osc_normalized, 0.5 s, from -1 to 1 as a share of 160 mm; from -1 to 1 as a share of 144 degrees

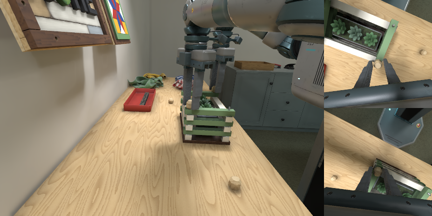R 437 -110 937, 0 0 -100, -29 96 0, 36. L 564 98 936, 0 0 -100, -48 88 0, 36. Base. Camera 644 652 1127, 2 -94 -35, -100 -3 3

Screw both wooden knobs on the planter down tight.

[-0.002, -0.005, -0.001, 0.000, 0.000, 0.416, 0.43, 0.001, 0.003, 0.000, 0.000, 0.000, 0.415, 0.43, 0.000, 0.000, 0.000]
